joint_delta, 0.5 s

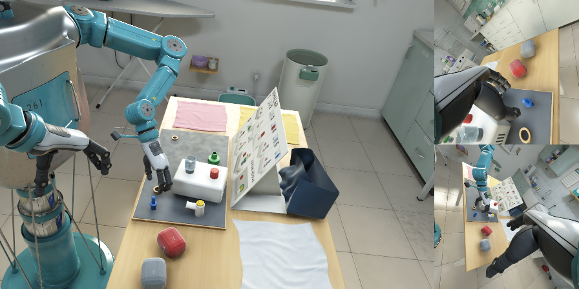R joints 66 55 -28 111 97 -94 -15, 426 -250 407, 0 0 -100, 44 90 0, 96, tips 15 -12 123, 21 106 124, 4 106 125. L joints 76 38 -105 119 26 -61 76, 416 83 120, 0 0 -100, -91 42 0, 51, tips 15 -14 124, 24 -80 126, 7 -80 125. Torso joints 371. Camera 818 -625 871, -24 77 -59, 92 37 10

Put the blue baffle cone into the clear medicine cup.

Rt500500500 L478476502488478484519501t500500500i500500500m500500500
